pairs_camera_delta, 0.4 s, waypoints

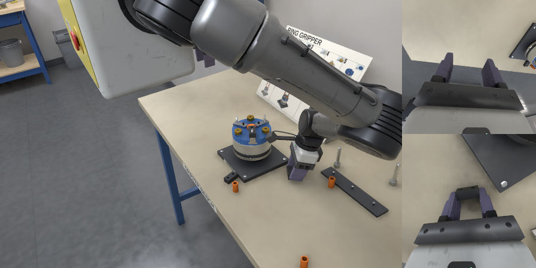R 282 110 973, -15 80 59, 7 -58 81, 40. L 17 -272 1195, 12 81 58, 41 49 -77, 60. Base. Camera 698, -11 -81 -58

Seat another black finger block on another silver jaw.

R: position x=-1 y=-7 z=-5 grip=-10 | base forward=+0 left=+0 turn_left=+0.0
